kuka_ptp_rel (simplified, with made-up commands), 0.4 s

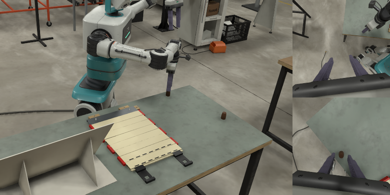R joints 87 9 -96 93 -93 84 -96, 408 27 58, 0 0 -100, 0 -100 0, 51. L joints 103 70 -62 113 109 -115 19, 373 328 322, 15 -9 -98, -50 -87 0, 65. Torso joints 391. Base. Camera 524 -1742 1006, -12 86 -50, 98 18 8

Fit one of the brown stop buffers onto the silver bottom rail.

R: PTP_REL {A1 -2.99, A2 -0.31, A3 -2.55, A4 -0.89, A5 -3.04, A6 -2.87, A7 0.06}
L: PTP_REL {A1 0.00, A2 0.06, A3 0.01, A4 0.07, A5 0.03, A6 0.01, A7 0.01}
